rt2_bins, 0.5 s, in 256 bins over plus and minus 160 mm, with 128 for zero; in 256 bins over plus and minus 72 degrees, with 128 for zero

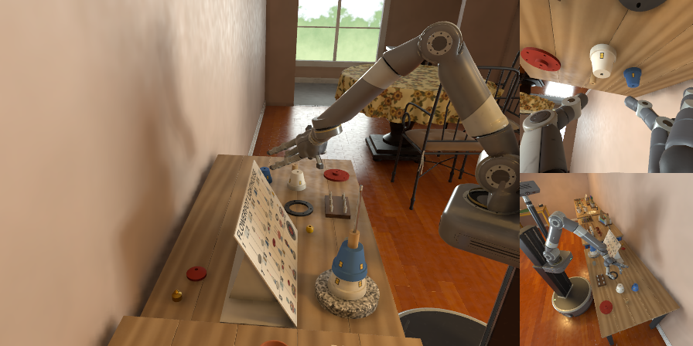R 713 -54 163, 55 -45 -70, 63 78 -1, 64, tips 0 -45 176, 30 125 157, 0 43 178, -30 122 159. Base. Camera 72 1185 759, 50 -75 -43, -83 -56 1

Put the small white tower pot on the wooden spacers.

0 151 94 88 128 128 128 146 128 128 128 128 128 128 128 128 128 128 128 128 128 128 128
